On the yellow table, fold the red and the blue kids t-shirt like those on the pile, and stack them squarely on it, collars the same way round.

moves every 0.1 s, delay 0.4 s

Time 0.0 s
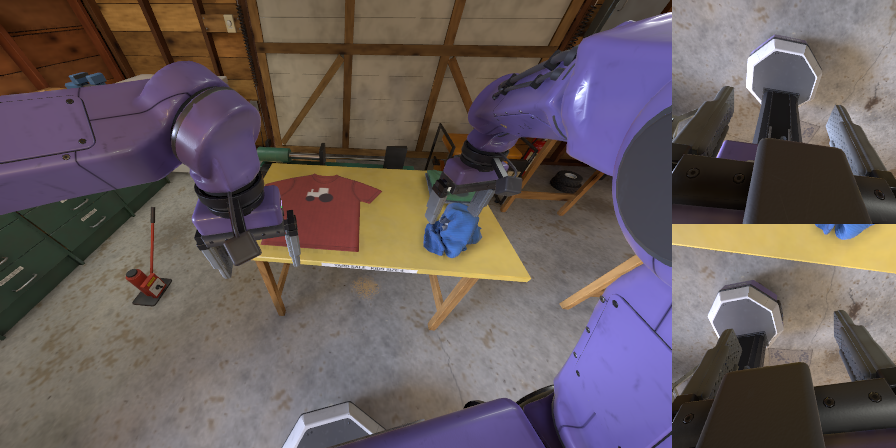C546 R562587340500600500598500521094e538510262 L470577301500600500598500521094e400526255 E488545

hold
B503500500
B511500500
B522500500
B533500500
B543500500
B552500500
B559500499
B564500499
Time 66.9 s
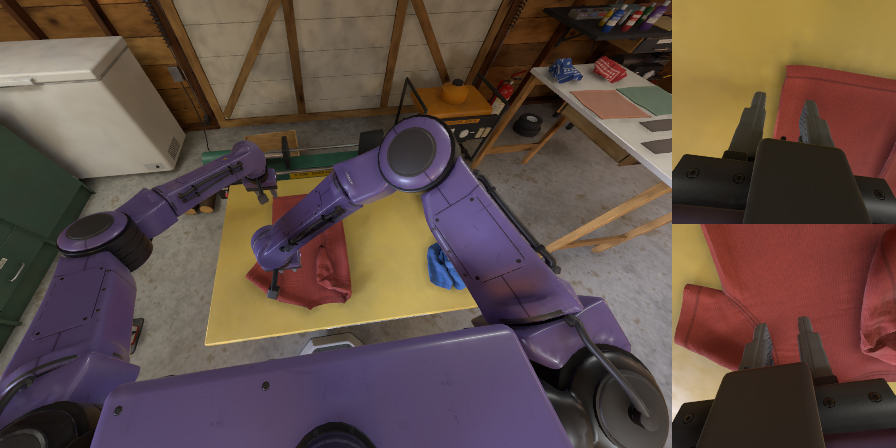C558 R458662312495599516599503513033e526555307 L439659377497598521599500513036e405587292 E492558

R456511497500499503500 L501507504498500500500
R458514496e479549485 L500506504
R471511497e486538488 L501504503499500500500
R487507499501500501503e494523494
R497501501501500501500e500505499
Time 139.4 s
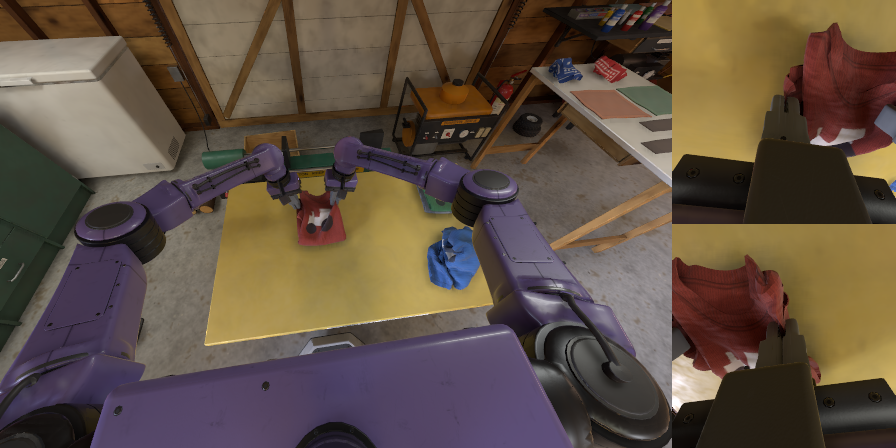C558 R497658370480598498597520512005e568586316 L465658366521598503597479513002e410584295 E492558

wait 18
R500491497497500500500 L500490497497500500500
R501481495495500500500 L500481495495500500500
R501474493493500500500e499491502 L501474493493500500500
R501473492493500499500e499492501 L501474492493500499500
R501474492493500499500 L501474492493500499500
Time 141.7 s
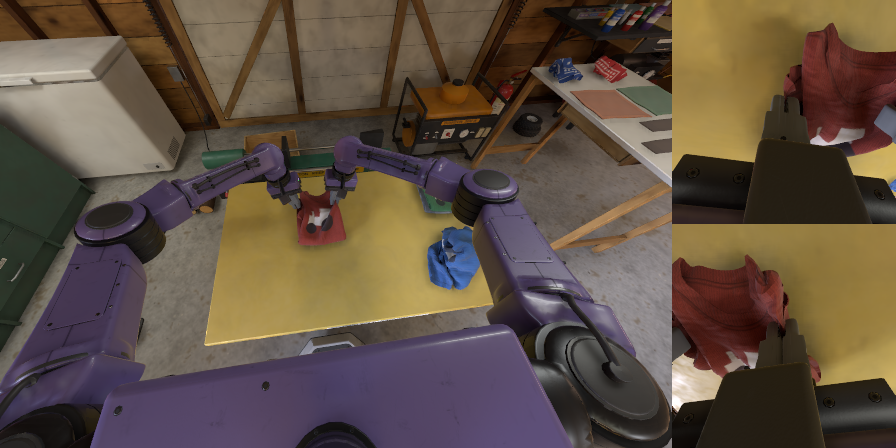C558 R497658370480598497597520512005e568586316 L465658365521598502597479513002e410583295 E492558

R500474492493500499500 L501474492493500499500
R500474492493500499500 L501474492493500499500e501492501
R501473491493500499500 L501474491493500499500
R502474491494500499500 L501474491494500499500
R501474491494500500500 L501473491494500500500
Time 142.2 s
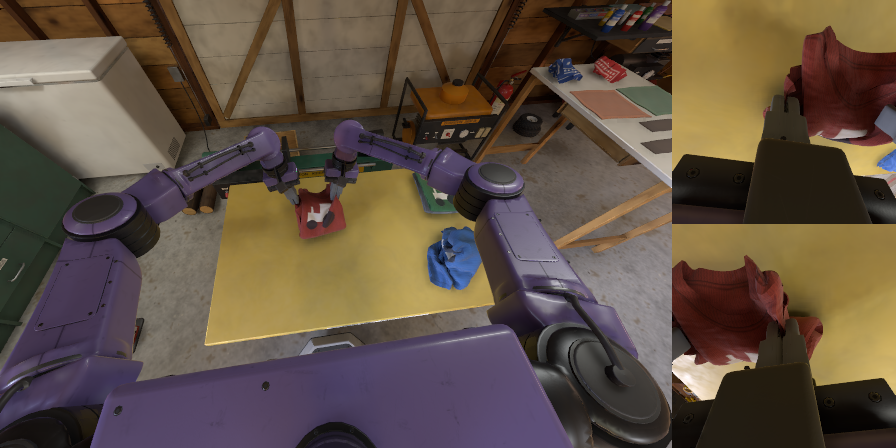C558 R497647367481597488597520510005e568583317 L465647363522597493597479515002e410579296 E492558

R501475491494500500500 L501474491494500500500
R501474491494500499500e498491501 L501474491494500499500
R502474491494500499500 L501474491494501499500
R501475491494500499500 L501476491494500499500
R500483494 L501483493
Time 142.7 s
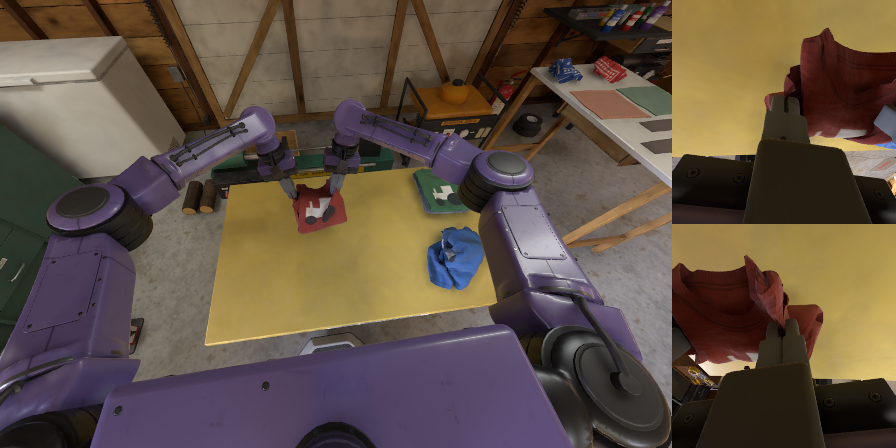C558 R497635363482596478598520508005e568577317 L466635359523596484596480517002e410574296 E492558

L501493496498500500500
R500499499 L500498499
hold
hold
hold
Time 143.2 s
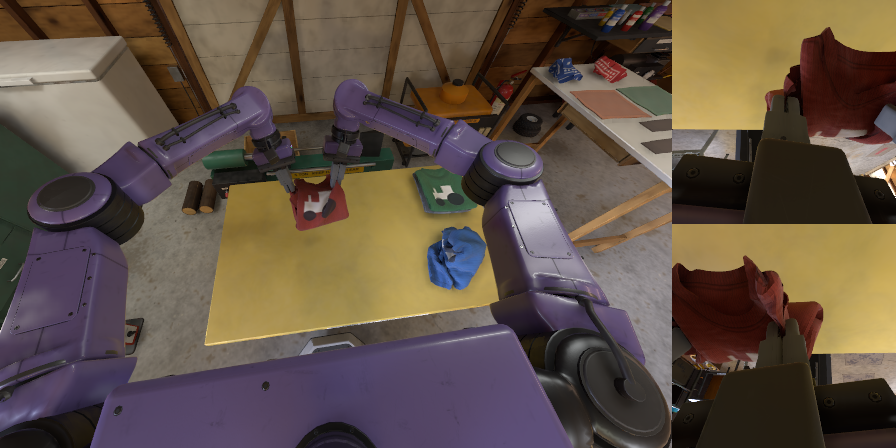C558 R498625359483594471598520507005e568572317 L466625355524594476596480519002e411568296 E492558

hold
hold
hold
hold
hold
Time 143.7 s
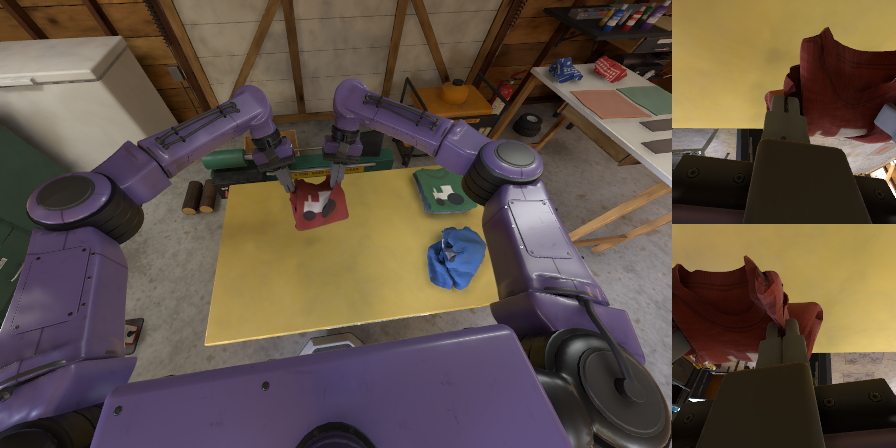C558 R498625359483594471598520507005e568571317 L466625355524594476596480518002e411568296 E492558

hold
hold
L500500500
R500497499 L500498499
R501489496 L501490497
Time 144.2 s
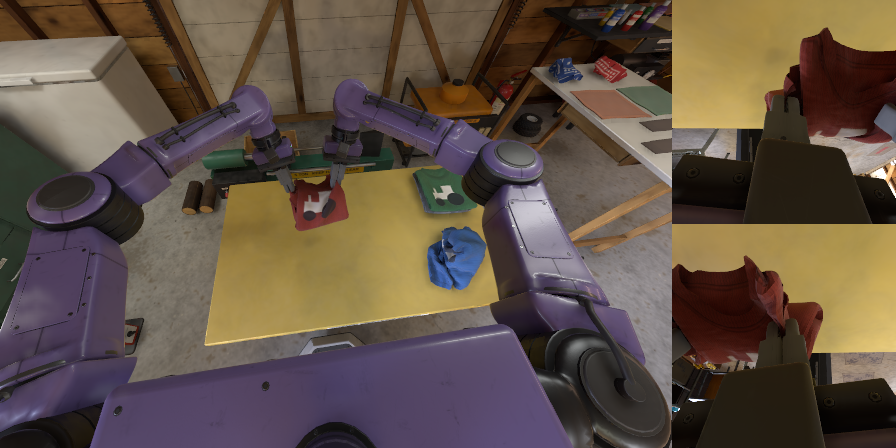C558 R498625359483594471598520507005e568571317 L466625355524594476596480518002e411568296 E492558

R501480494 L501480494501500500500e493491496
R501474491501501500500 L501473491e491489495
R501472491 L501472490501500500500e491487494
R501472491501500500500 L501472491501500500500e493486495
R501473491501500501500 L501473491501500501500e494487495
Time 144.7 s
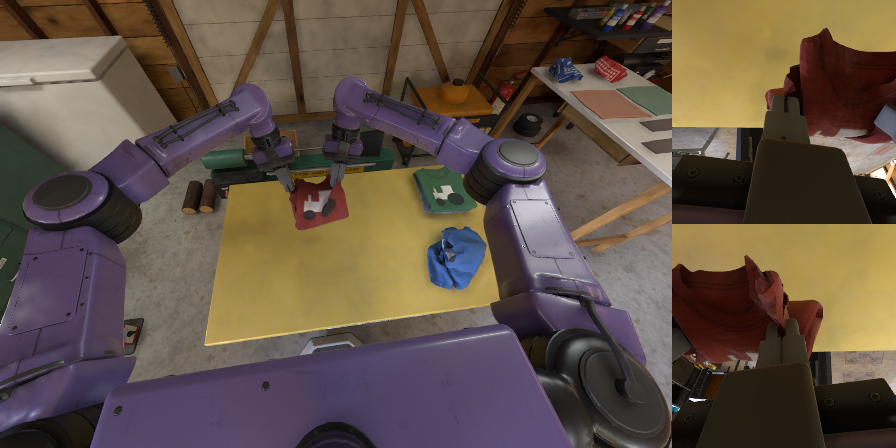C558 R498623358483594471598519507005e568571317 L466623354524594476596480519002e411568295 E492558

R501472492 L501473492e495487495
R501475492501500500500 L501475492501500500500
R501483495 L501483494
R500493497
hold
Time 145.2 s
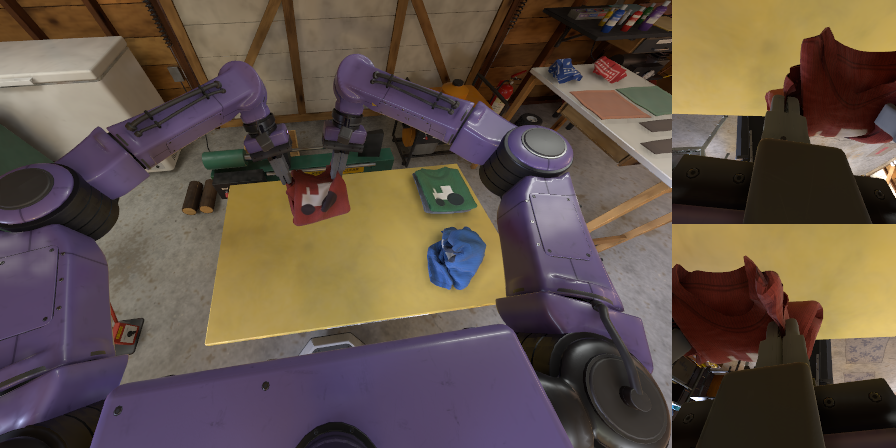C558 R498610354482595473598520507005e573563316 L467610350524595478596480518002e406561293 E492558

hold
R500500500
hold
hold
hold
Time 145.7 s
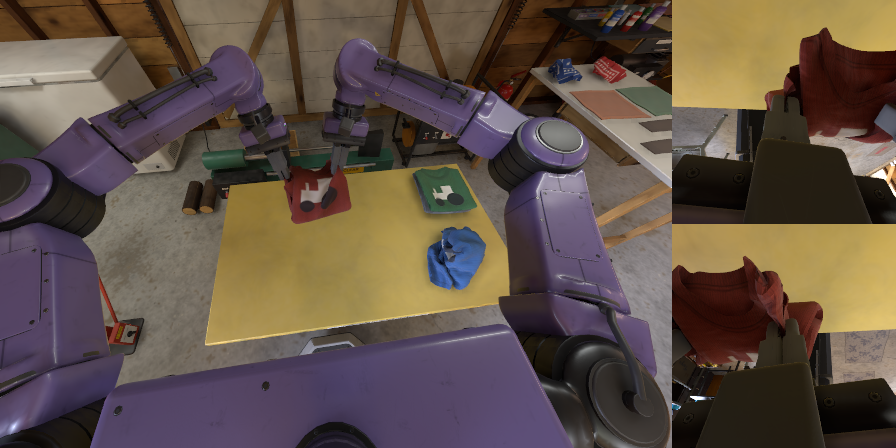C558 R499605353483595474598519507005e573561315 L467605349524595479596479518002e405559292 E492558

hold
hold
B500500498
L500499500 B500500493
B500500486
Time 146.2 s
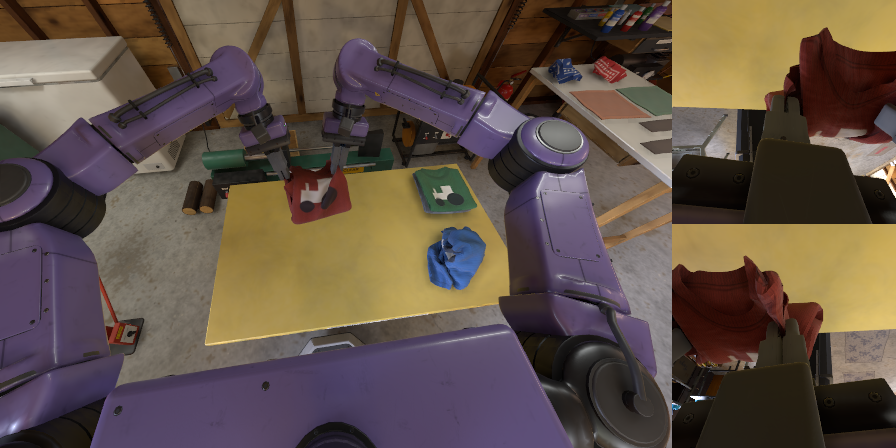C558 R499605353483595474598519507005e573561315 L467606349524595479596480518002e405559292 E492558

B500500477
L502500500 B500500469
R502500500 B500500462
B500500456
B500500450
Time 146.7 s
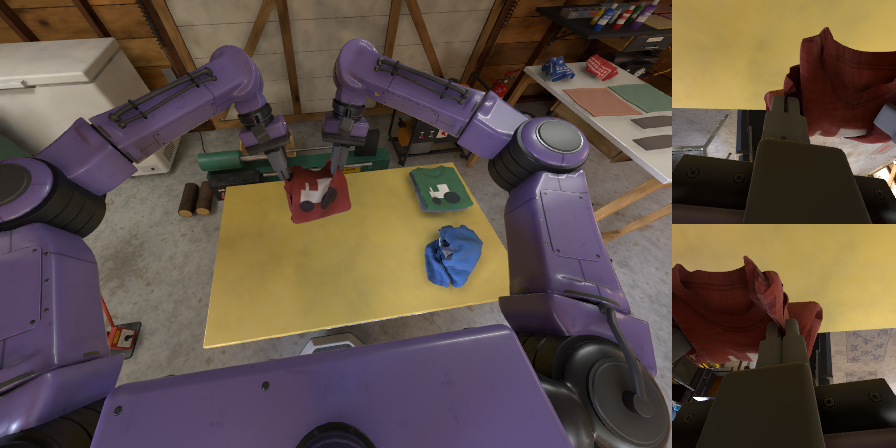C558 R499605353483595474598519507005e574561315 L467605349524595479596479518002e406559292 E492558

B500500443
R501499500 L501499500 B500500437
B500500432
B500500428
L501500499 B500500424
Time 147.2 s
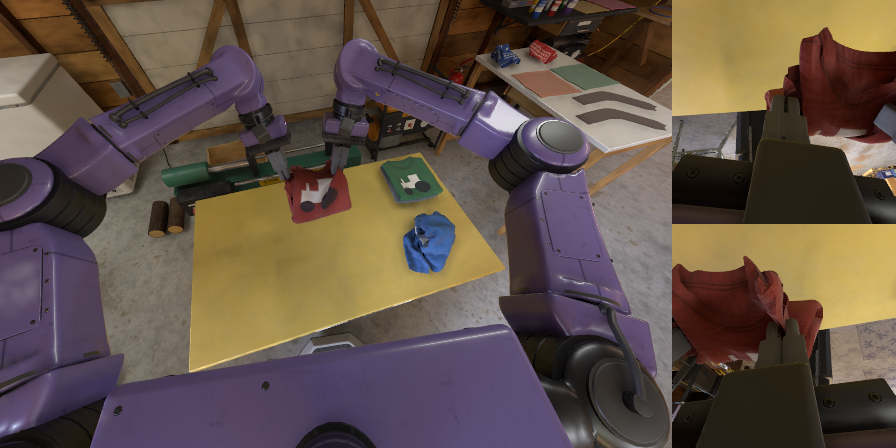C558 R499605353483595474598519507005e572561317 L467606349524595479596479518002e404559290 E492558

R501500499 B500500420
B500500417
B500500415
R501500500500501500500 L501499500 B500500414
Re501504500 B500500414
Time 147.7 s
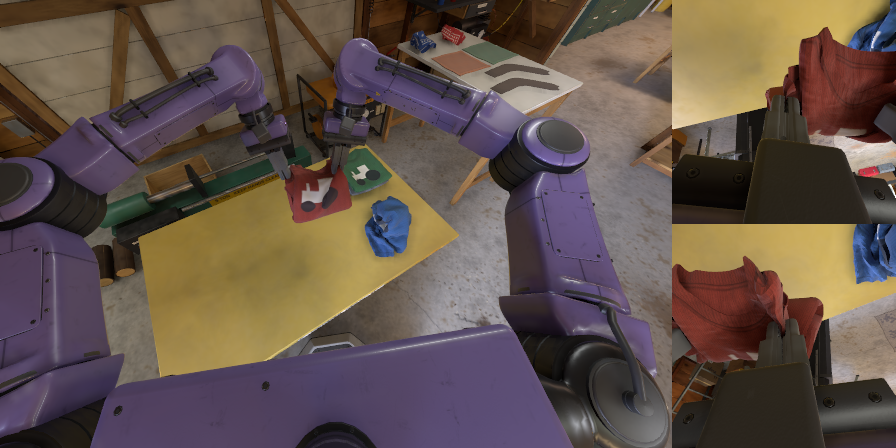C558 R499605353483595474598520507005e571560317 L467605349524595479596480518002e404559289 E492558

R500499499 B500500414
B500500415
B500500416
L500500499 B500500418
B500500421
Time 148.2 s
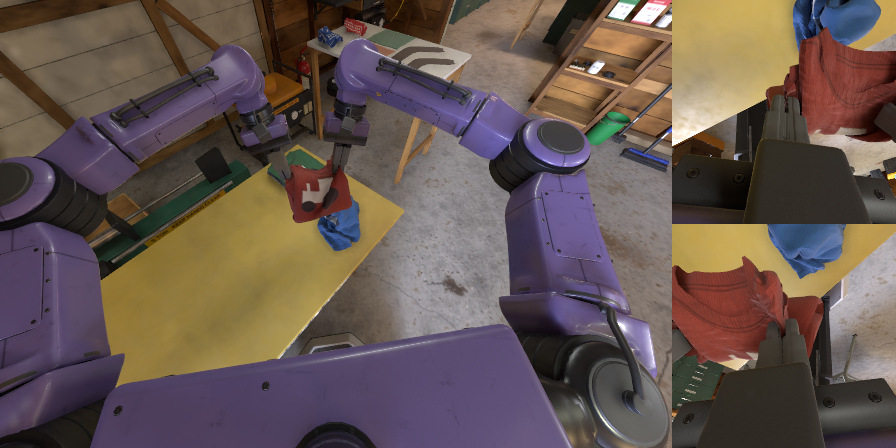C558 R499605353483595474598520506005e571561317 L468605349524595479596480518002e404558289 E492558

B500500425
B500500429
B500500434
B500500439
R499500500 B500500445
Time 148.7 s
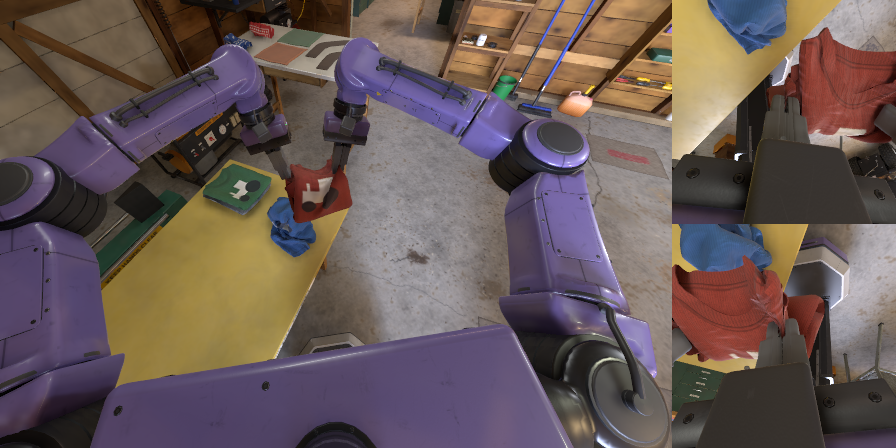C558 R499605353483595474598520506005e571561317 L468605349524595479596480518002e404558289 E492558

B500500451
R499500500500500500500 L498499499 B500500458
B500500466
R499499499 B500500473
R498499499 B500500480
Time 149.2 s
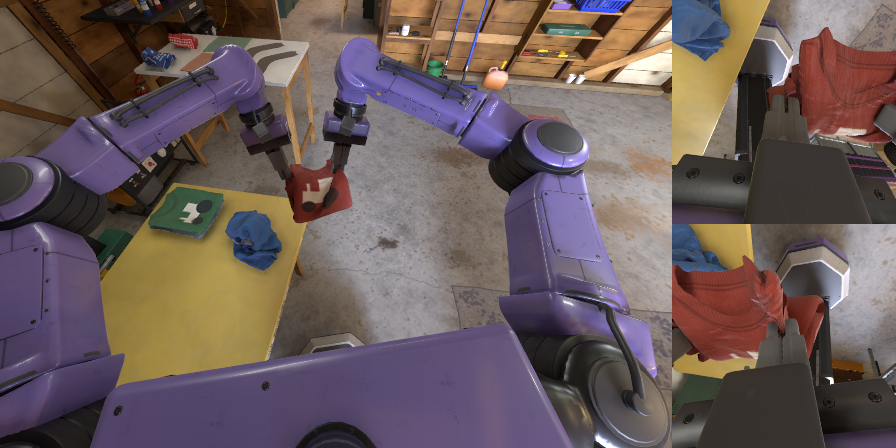C558 R499605353483595474598520506005e574561315 L467605349524595479596480518002e406558292 E492558

L499500500 B500500488
R498500500 L499500500 B501500496
B507500500
B518500500
B531500500
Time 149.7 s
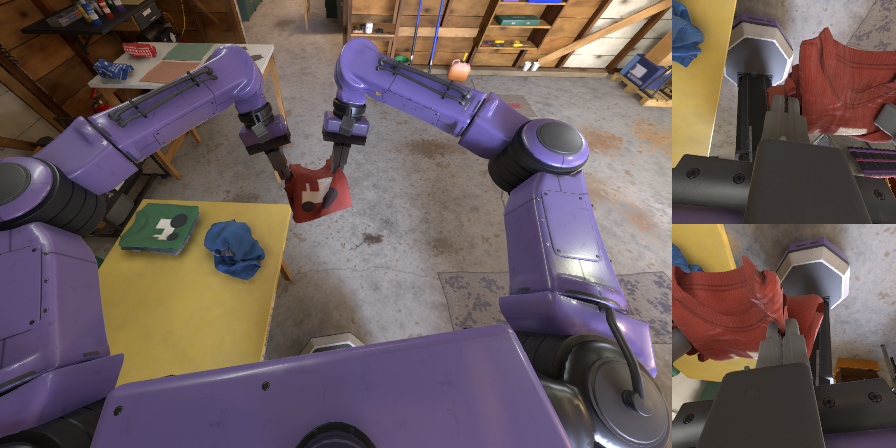C558 R499605353482595474598520507005e573561316 L467605349524595479596480518002e405558291 E492558

B543500500
B552500500
B558500500
B562500500
B564500500
